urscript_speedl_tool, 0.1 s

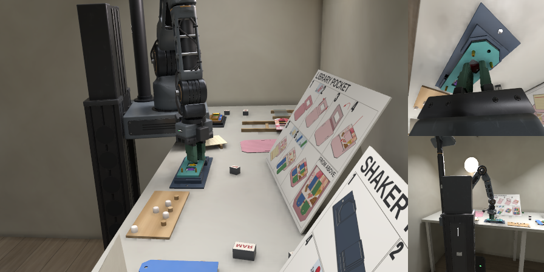R -41 363 1026, 0 100 0, 78 0 63, 16. Base. Camera 401, -1 28 96, 100 5 0

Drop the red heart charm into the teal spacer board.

speedl(in_tool([0.000, 0.000, 0.000, 0.00, 0.00, 0.00]), a=5)
rq_move(170)
set_base([0.000, 0.000, 0.00])
